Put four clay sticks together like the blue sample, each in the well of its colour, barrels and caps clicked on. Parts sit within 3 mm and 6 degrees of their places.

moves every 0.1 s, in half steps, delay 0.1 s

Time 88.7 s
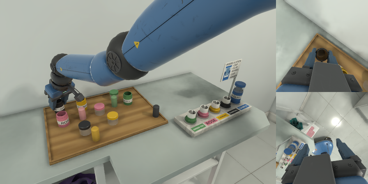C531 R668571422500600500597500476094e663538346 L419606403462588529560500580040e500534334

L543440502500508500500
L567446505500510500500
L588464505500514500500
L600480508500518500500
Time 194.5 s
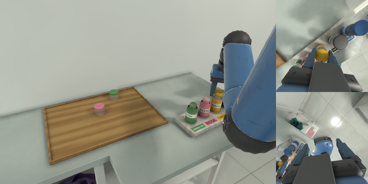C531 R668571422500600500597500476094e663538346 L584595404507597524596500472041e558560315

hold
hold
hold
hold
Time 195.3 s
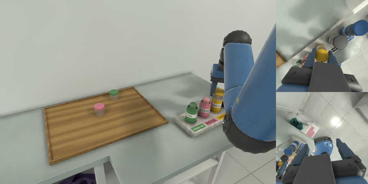C531 R668571422500600500597500476094e663538346 L584595404507597525596500472041e558560315

hold
hold
hold
L500490500
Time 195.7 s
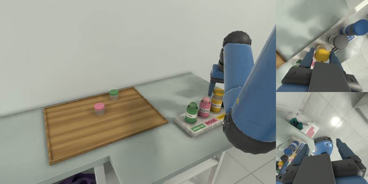C531 R668571422500600500597500476094e663538346 L583595404507597525596500472053e558560315

L500476500
L496460500
L489450498500498500500
L475456499500494500500
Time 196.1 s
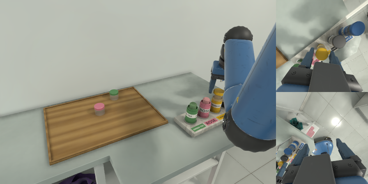C531 R668571422500600500597500476094e663538346 L583590404507597525596500472053e558559316

L456470500500490500500
L433490500498486499500
L414506500497484501503
L399512498499480502500
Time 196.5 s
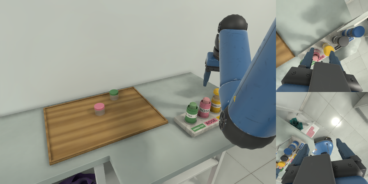C531 R668571422500600500597500476094e663538346 L571584404506597525598499480053e555559317

L393512497500478500500
L393512497500478500500
L392512499501478503500
L392512499501476503500
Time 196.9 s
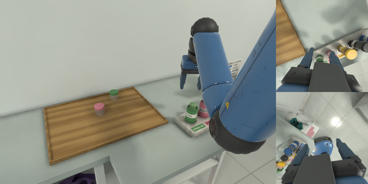C531 R668571422500600500597500476094e663538346 L551586403502597525600499494056e551560315

L392512499500476500500
L390512498500478500500
L390512498499478502500
L392512499499476502500
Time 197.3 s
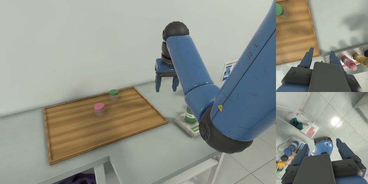C531 R668571422500600500597500476094e663538346 L527589403498597525599499511056e545560315

L393512497500476500500
L393512497502478501500
L393512497501478503500
L392510499499478502500
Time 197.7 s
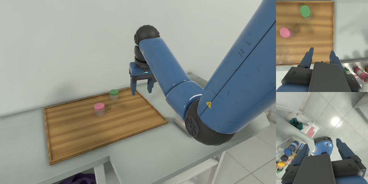C531 R668571422500600500597500476094e663538346 L500592403493597524595499531056e536557320

L392510499500478500500
L394512498500478500500
L402512498499478502500
L416512497499482502500
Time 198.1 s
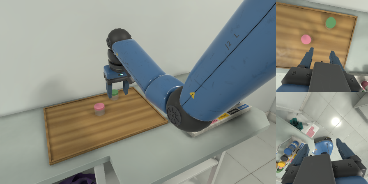C531 R668571422500600500597500476094e663538346 L476595403489597522589499546056e526552326

L434512498502486501500
L454514499502490501500
L472516500499494502500
L487514499
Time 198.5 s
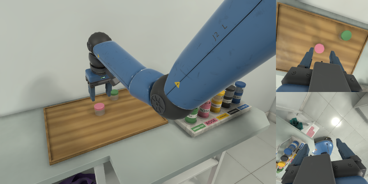C531 R668571422500600500597500476094e663538346 L464598402487597521584499554056e521550328

L496508500
hold
hold
hold
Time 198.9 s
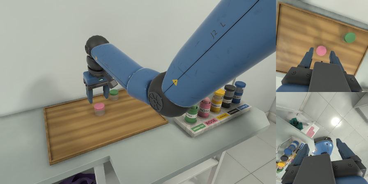C531 R668571422500600500597500476094e663538346 L462600402486597520584500555056e520549329

L500512500
L500524500
L501532498
L500536500
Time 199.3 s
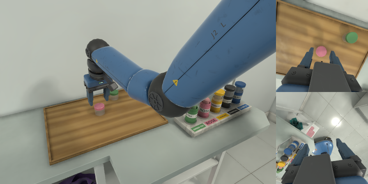C531 R668571422500600500597500476094e663538346 L462604403486597520584500555056e520549328

L500538500
L500534500
L501526498
L501516498
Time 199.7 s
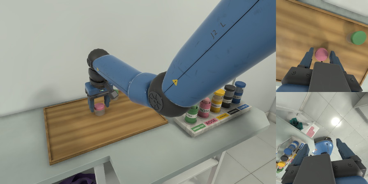C531 R668571422500600500597500476094e663538346 L462612403486597520584500555056e520549329

hold
L498502499
L498500499500500500481
hold
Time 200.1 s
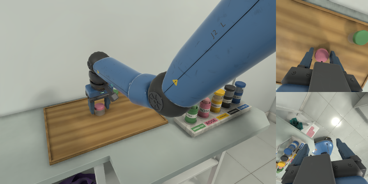C531 R668571422500600500597500476094e663538346 L462613402486597520584500555056e520549329

hold
hold
hold
hold
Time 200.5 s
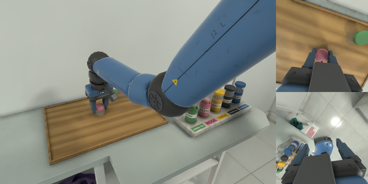C531 R668571422500600500597500476094e663538346 L462613402486597520584500555041e520549329

hold
L500500500500500500495
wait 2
L500490500
L503476499
L505458499
L513444498500502500500
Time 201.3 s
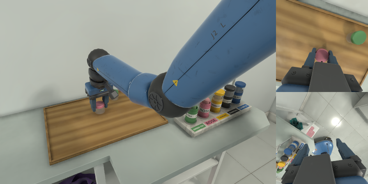C531 R668571422500600500597500476094e663538346 L462610402486597520584500555041e520549328

L533438499500508500500
L558444497500514500500
L579458496500518500500
L594472495501522498500
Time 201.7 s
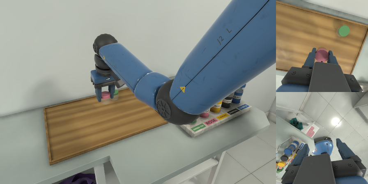C531 R668571422500600500597500476094e663538346 L471597402487597522587501549041e524552326

L603480495501524498500
L605484495500526500500
L608484494498526499500
L609484492499524497500
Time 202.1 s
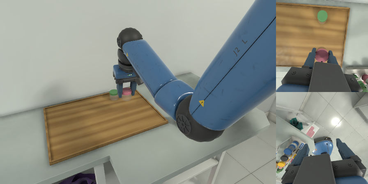C531 R668571422500600500597500476094e663538346 L493593400491597524595501532041e534557320

L609484492501526498500
L608482494500526500500
L608482494498526499500
L606484493498526499500
